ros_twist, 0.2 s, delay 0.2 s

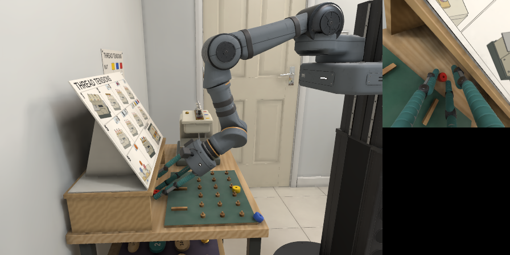R 664 130 26, 81 0 -58, 58 0 81, 41. Base. Camera 561 832 413, -2 -96 -26, -100 2 -2

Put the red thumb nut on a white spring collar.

twist: {linear: {x: 0.001, y: 0.003, z: -0.002}, angular: {x: 0.00, y: -0.02, z: 0.00}}
gripper: {position: 0.024}
cmd_vel: {linear: {x: 0.000, y: 0.000}, angular: {z: 0.00}}
